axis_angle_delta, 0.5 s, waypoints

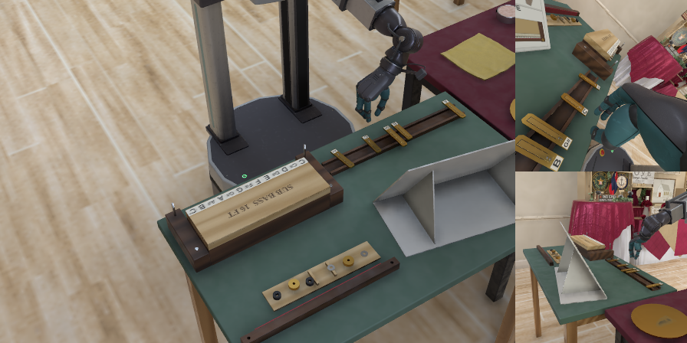R 590 -21 76, 0 -1 -100, -1 -100 1, 20, tips 15 30 122, 23 65 123, 6 65 123, -8 31 79, -18 33 70. Base. Camera 1743 -938 1334, -64 30 -71, 48 87 -7

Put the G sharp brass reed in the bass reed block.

position: 0.3 3.9 -0.6; rotation: 0.95 0.31 0.04 0.5; gripper: 1.8; thumb: 0.0 0.0 0.0; index: 0.0 0.0 0.0; middle: 0.0 0.0 -0.1; ring: 0.0 0.0 -0.1; little: 0.1 0.0 0.1
base: 0.0 0.0 0.0
